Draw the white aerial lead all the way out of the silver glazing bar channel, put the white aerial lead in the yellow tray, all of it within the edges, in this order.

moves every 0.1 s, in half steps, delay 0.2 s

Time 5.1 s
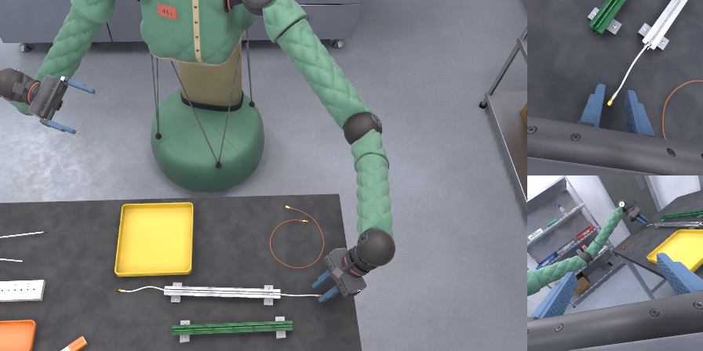C558 R388772467594507466465533412110e308866559 L545822361446581477461500592028e586816493

L496530500e481518494
L496528501
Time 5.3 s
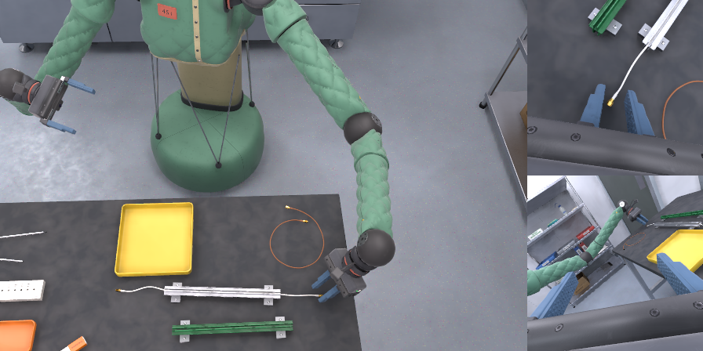C558 R388772467594507466465533412110e308866559 L545822361446581477461500592028e586816493

L496512501
hold
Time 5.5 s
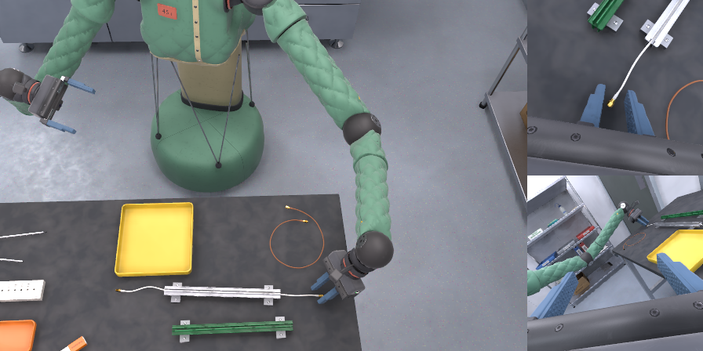C558 R388772467594507466465533412110e308866559 L544825360447581477461500592028e585818493

L499498503
L499498503500500500472
